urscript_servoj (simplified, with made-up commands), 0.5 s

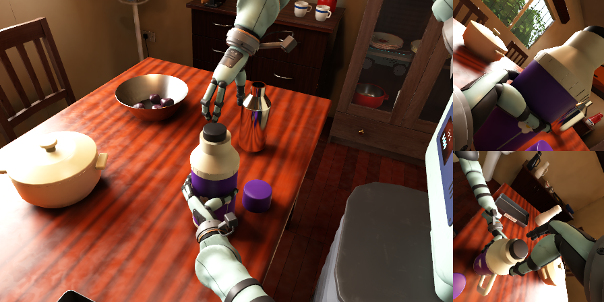R joints 124 62 -133 113 -31 22 122, 435 -130 322, -1 0 -100, 33 94 0, 71, tips 13 -2 105, 18 79 107, 4 83 106. L joints 19 3 -36 66 147 -26 -32, 447 -104 128, -3 -100 3, -100 3 0, 81, tips 13 13 102, 19 -97 98, 4 -98 100. Torso joints 328. Base. Camera 227 407 674, 28 -73 -63, -92 -38 4
right: servoj([2.1708, 1.0800, -2.3221, 1.9745, -0.5466, 0.3887, 2.1289])
right: rq_move(31)
right: set_thumb([0.013, -0.002, 0.105])
right: set_index([0.018, 0.079, 0.107])
right: set_middle([0.004, 0.083, 0.106])
left: servoj([0.3336, 0.0594, -0.6261, 1.1564, 2.5658, -0.4611, -0.5564])
left: rq_move(0)
left: set_thumb([0.013, 0.013, 0.102])
left: set_index([0.019, -0.097, 0.098])
left: set_middle([0.004, -0.098, 0.100])
set_torso([0.328])
set_base([0.000, 0.000, 0.0000])

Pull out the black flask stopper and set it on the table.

right: servoj([2.1513, 0.9668, -2.3468, 1.9340, -0.4883, 0.2593, 2.2411])
right: rq_move(51)
right: set_thumb([0.013, 0.001, 0.105])
right: set_index([0.017, 0.083, 0.105])
right: set_middle([0.004, 0.078, 0.105])
left: servoj([0.3330, 0.0585, -0.6260, 1.1562, 2.5646, -0.4615, -0.5587])
left: set_thumb([0.011, -0.020, 0.105])
left: set_index([0.018, -0.078, 0.103])
left: set_middle([0.003, -0.081, 0.103])
